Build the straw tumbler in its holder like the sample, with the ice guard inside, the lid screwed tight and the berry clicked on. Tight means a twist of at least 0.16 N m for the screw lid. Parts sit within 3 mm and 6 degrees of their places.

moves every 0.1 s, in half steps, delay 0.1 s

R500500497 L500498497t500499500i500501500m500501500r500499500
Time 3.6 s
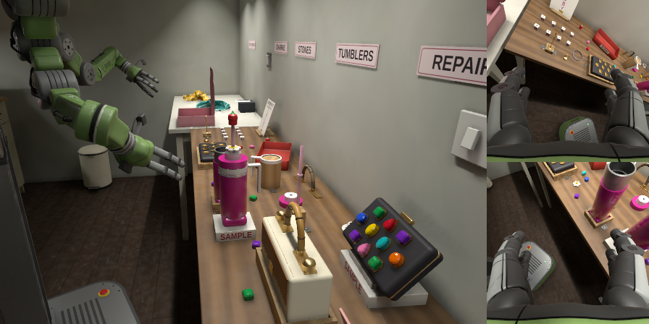C520 R442578458520565573596502472126t518426647i518574647m482574647r482426647e380529470 L387558682578562495528457414126t518574647i518426647m482426647r482574647e330533610

R504500490 Lt500494500i500506500m500506500r500494500
R511500480 Lt500488500i500512500m500512500r500488500
R519500468 Lt500489500i500512500m500512500r500488500
R528500458 Lt500491500i500511500m500511500r500489500
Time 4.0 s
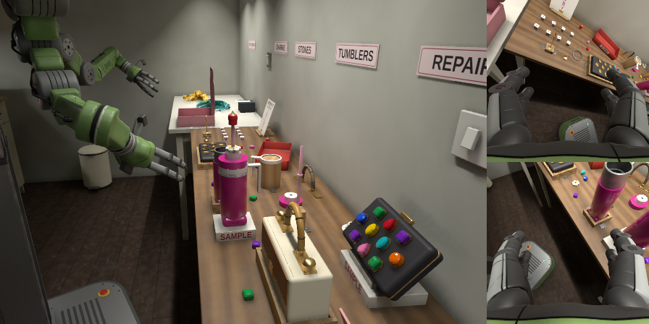C520 R444578456520565573596502472126t518426647i518574647m482574647r482426647e381529468 L387558682578562494528457414114t518565647i518435647m482435647r482565647e330533610

R527500457 Lt500494500i500510500m500510500r500490500
R521498465 Lt500495500i500504500m500504500r500496500
R512498478 Lt500495500i500504500m500504500r500496500
Lt500501500i500507500m500507500r500493500
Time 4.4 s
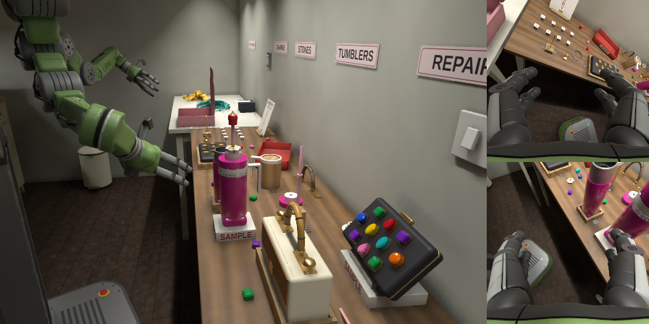C520 R449578448520565573596502473126t518426647i518574647m482574647r482426647e387529461 L387558682578562494528457414096t518556647i518445647m482445647r482555647e330533610

Lt500488501i500526499m500526499r500474499
R499500499 Lt500499500i500501500m500501500r500499500
Lt500492500i500506500m500506500r500494500
Lt500503499i500487500m500487500r500513500
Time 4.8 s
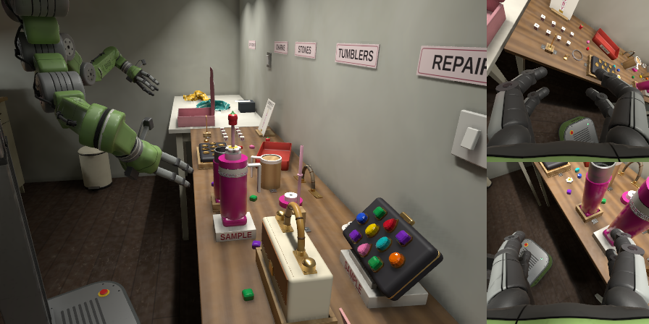C520 R449578448520565573596502472126t518426647i518574647m482574647r482426647e388529460 L387558682578562494528457414077t518551648i518457647m482457647r482543647e330533610

hold
hold
R498500496 L497496494
hold
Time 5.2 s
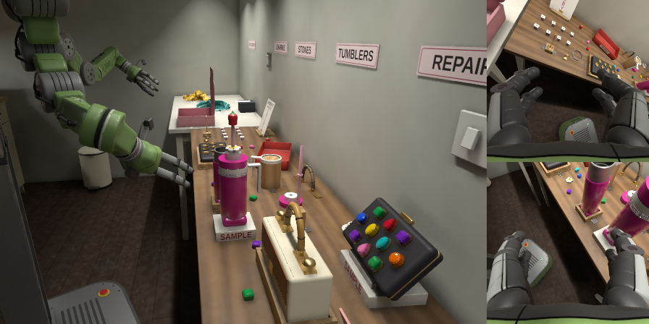C520 R449578447520565573596502472126t518426647i518574647m482574647r482426647e388529460 L387558682578562494528457414088t518552647i518448647m482448647r482552647e330533610

hold
hold
B500500499
B502500493
B506501482
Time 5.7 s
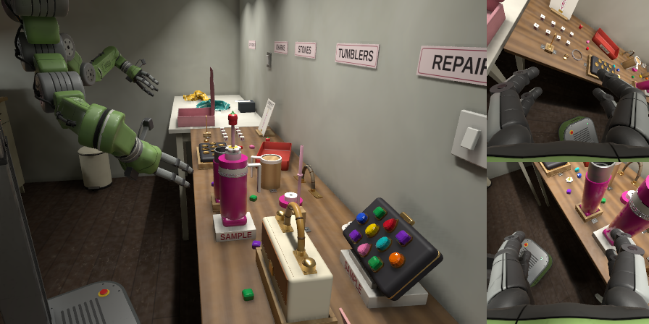C520 R449578447520565573596502472126t518426647i518574647m482574647r482426647e388529460 L388558681578562494527457414089t518552647i518447647m482447647r482553647e331533610

R500500497 B511502468
B514503456
B518503446
B520503438
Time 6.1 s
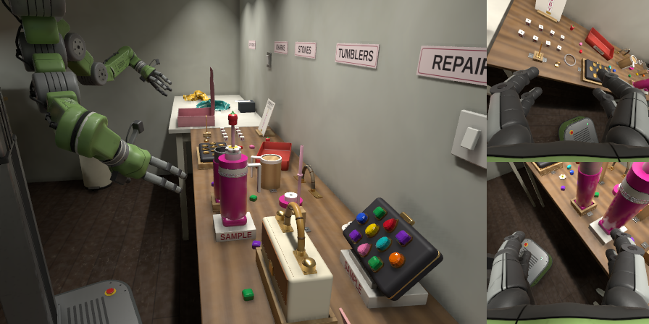C520 R446578439528565571593502462126t518426647i518574647m482574647r482426647e387529458 L409558678577562486519457412089t518552647i518447647m482447647r482553647e342533612

B523503430
B524503425
B525503422
B525503422
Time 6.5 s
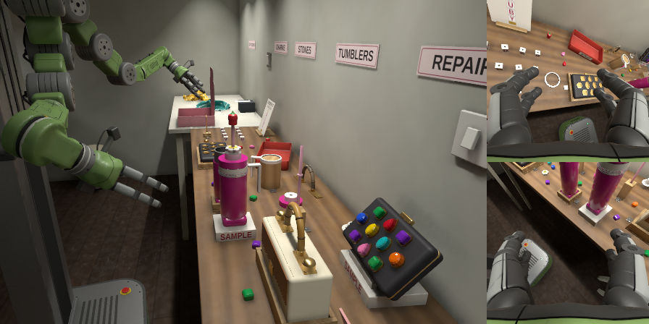C520 R438578421543565562581502442126t518426647i518574647m482574647r482426647e384529454 L458558663572562468498457410089t518552647i518447647m482447647r482553647e380533614

L498496496 B525503423
B524503427
B522503432
B519503440
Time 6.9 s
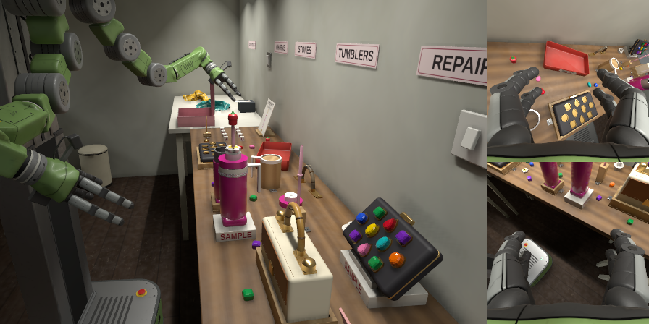C520 R426578407556565551567502425126t518426647i518574647m482574647r482426647e381529451 L499558639563562454478457413089t518552647i518447647m482447647r482553647e412533608

B516503450
B513502461
B509502472
B505501485
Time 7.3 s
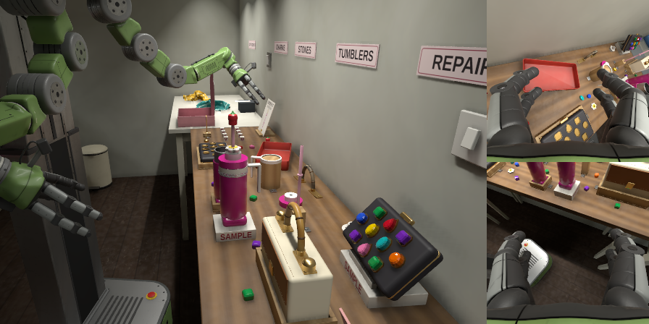C520 R419578401561565545558502418126t518426647i518574647m482574647r482426647e379529450 L518558623557562447468457416089t518552647i518447647m482447647r482553647e426534603

hold
hold
hold
hold
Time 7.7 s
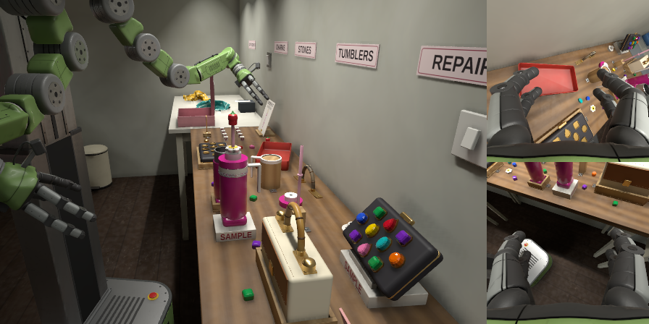C520 R418578400562565544556502417126t518426647i518574647m482574647r482426647e379529449 L520558620557562446467457416089t518552647i518447647m482447647r482553647e430534601

hold
hold
L485510508501498499500
L465522520503496500500
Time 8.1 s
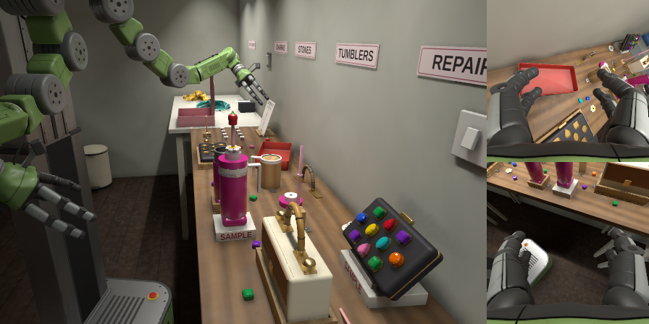C520 R418578400562565544556502417126t518426647i518574647m482574647r482426647e379529449 L519559621557562446467457416089t518552647i518447647m482447647r482553647e429534601

L443538532508488497500
L431546539515478495500
L424554541520468497500
L424556541524464498500
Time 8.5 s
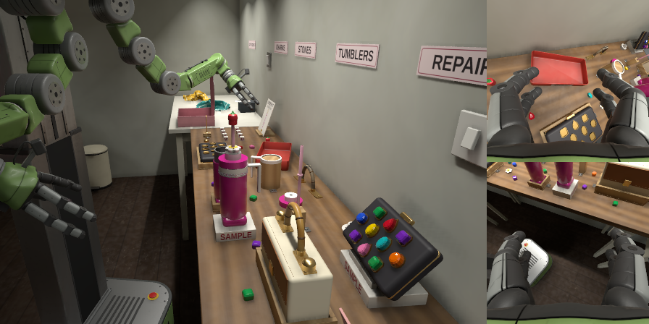C520 R418578401562565544556502417126t518426647i518574647m482574647r482426647e379529449 L506568630566565462480466408089t518552647i518447647m482447647r482553647e417543595

L424558541526462502500
L424558544524462503500
L425558545524462506500
L425560545524464509500
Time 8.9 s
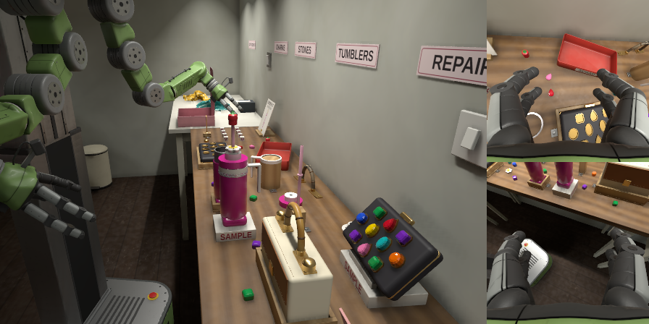C520 R418578400562565544556502417126t518426647i518574647m482574647r482426647e379529449 L492579639571570489503481402089t518552647i518447647m482447647r482553647e407550586

L425560545522464512500
L425560545519466512500
L429556543513474509500
L435556540509484505500
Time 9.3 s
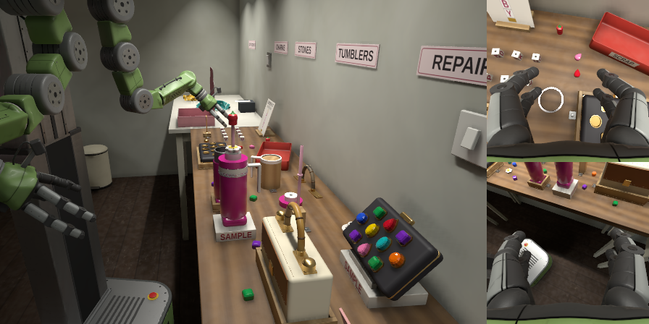C520 R418578400562565544556502417126t518426647i518574647m482574647r482426647e379529449 L477592649565575516528497404089t518552647i518447647m482447647r482553647e398555575

L456552530504492504500
L476542516
L492524506
hold
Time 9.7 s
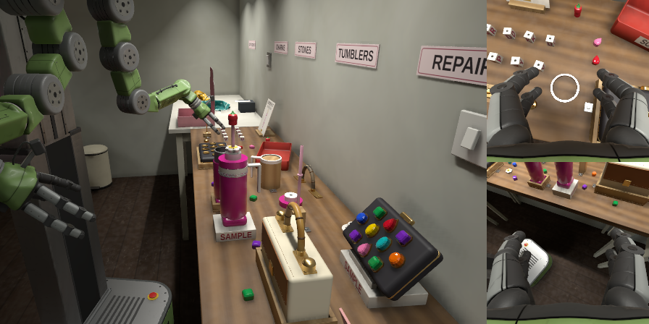C520 R418578400562565544556502417126t518426647i518574647m482574647r482426647e379529449 L469602655562576521532500405089t518552647i518447647m482447647r482553647e395555573

hold
hold
hold
L500500500
hold
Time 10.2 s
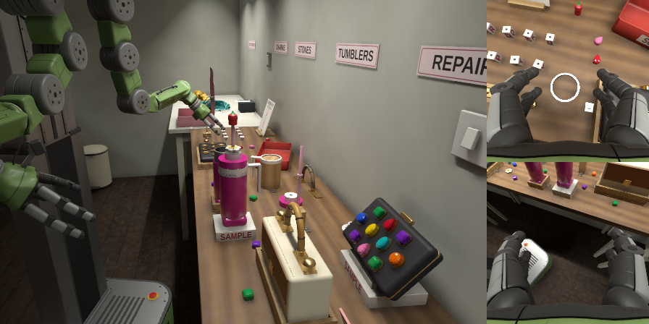C520 R418578400562565544556502417126t518426647i518574647m482574647r482426647e379529449 L469602655562576521533500405089t518552647i518447647m482447647r482553647e395555573

L500500503
hold
hold
hold
L504514501
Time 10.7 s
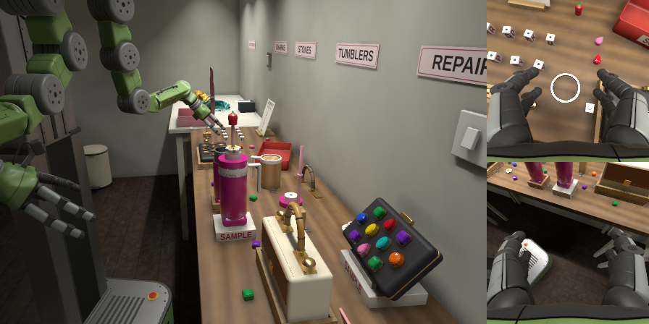C520 R418578400562565544556502417126t518426647i518574647m482574647r482426647e379529449 L469603655562576521533500405089t518552647i518447647m482447647r482553647e395555573

L509532505
L512546508
L512550511
L510550510
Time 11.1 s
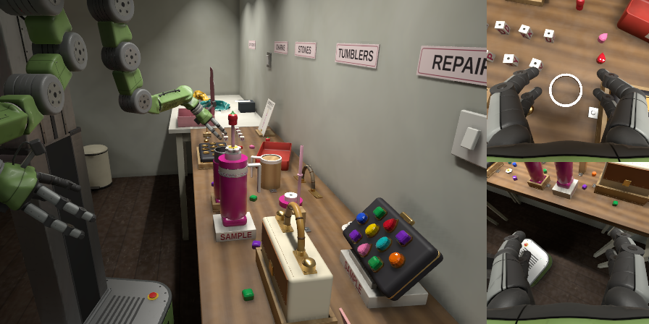C520 R418578400562565544556502417126t518426647i518574647m482574647r482426647e379529449 L471610656562576521532500405089t518552647i518447647m482447647r482553647e397555575

L507544507501498499500
L503538503
L499530499
L499516499
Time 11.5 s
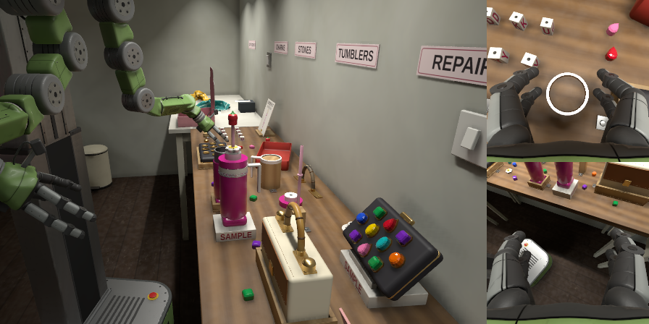C520 R418578400562565544556502417126t518426647i518574647m482574647r482426647e379529449 L473620658562575522533500406089t518552647i518447647m482447647r482553647e398554578

hold
Lr500499500
hold
Lt500496500i500502500m500502500r500497500
Lt500490500i500507500m500508500r500492500
Lt500490500i500511500m500511500r500488500
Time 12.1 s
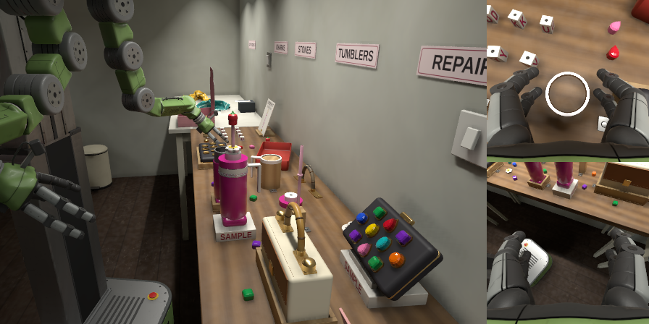C520 R418578400562565544556502417126t518426647i518574647m482574647r482426647e379529449 L473620658562575522533500406086t518550647i518448647m482448647r482553646e398554578

Lt500494500i500511500m500513500r500486500
Lt500483498i500529496m500531496r500468496
Lt500469492i500545486m500547486r500452486
Lt500469490i500543483m500550482r500449483
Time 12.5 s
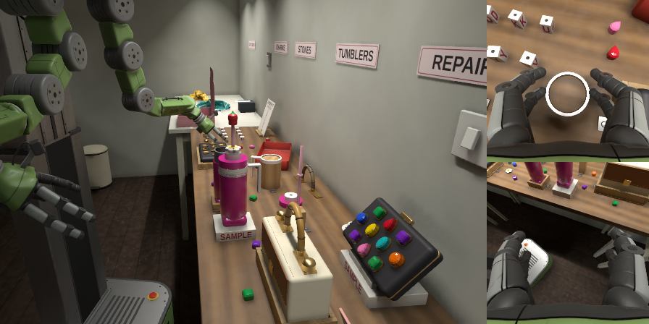C520 R418578400562565544556502417126t518426647i518574647m482574647r482426647e379529449 L473620658562575522533500406060t518539647i518463647m482457647r482544646e398554578

Lt500514502i500480503m500501500r500498500
Lr500498501
Lm500501501r500497501
Lm500504501
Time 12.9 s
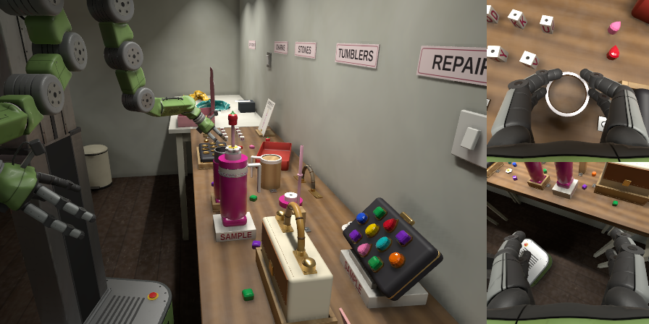C520 R418578400562565544556502417126t518426647i518574647m482574647r482426647e379529449 L473620658562575522533500406043t518533646i518474645m482456646r482543646e398554578

hold
Lm500505500r500496500
Lm500506500r500495500
Lm500507500
hold
Lm500508500r500494500
L499502499
L497484497m500509499
